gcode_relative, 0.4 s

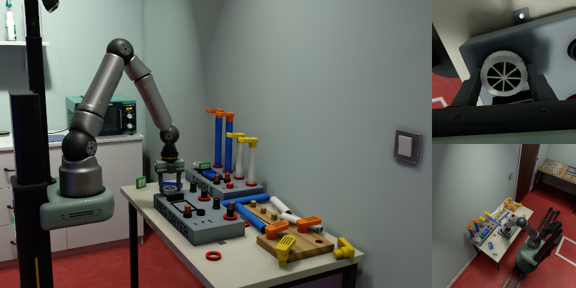R 395 57 88, 0 0 -100, 98 -17 0, 58. Base. Camera -244 -1531 662, 46 86 -22, 88 -47 2

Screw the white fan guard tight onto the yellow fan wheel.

G91 G1 X-0.1 Y0.1 Z-0.4 A0.0 B0.0 C-46.1 S53.8
